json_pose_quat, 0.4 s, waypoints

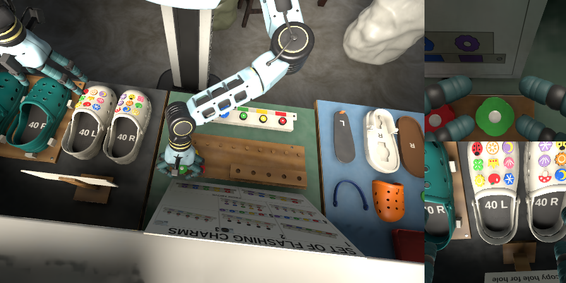R 465 -211 239, 0 0 -100, 0 100 0, 112, tips 19 -66 131, 19 66 131, -19 66 131, -19 -66 131. L 599 112 25, 42 3 -91, 5 -100 -1, 33, tips 19 25 110, 19 -25 110, -19 -25 109, -19 25 109. Base. Camera 735 189 710, -36 0 -93, -15 99 6
{"right": {"position": [0.465, -0.211, 0.239], "rotation": [0.001, 0.000, -1.000, 0.000], "gripper": 0.112, "thumb": [0.019, -0.066, 0.131], "index": [0.019, 0.066, 0.131], "middle": [-0.019, 0.066, 0.131], "ring": [-0.019, -0.066, 0.131]}, "left": {"position": [0.599, 0.112, 0.025], "rotation": [0.009, -0.977, -0.024, -0.213], "gripper": 0.033, "thumb": [0.019, 0.025, 0.110], "index": [0.019, -0.025, 0.110], "middle": [-0.019, -0.025, 0.109], "ring": [-0.019, 0.025, 0.109]}, "base": [0.000, 0.000, 0.000]}

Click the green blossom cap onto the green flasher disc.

{"left": {"position": [0.599, 0.112, 0.016], "thumb": [0.019, 0.024, 0.109], "index": [0.019, -0.025, 0.109], "ring": [-0.019, 0.024, 0.109]}}
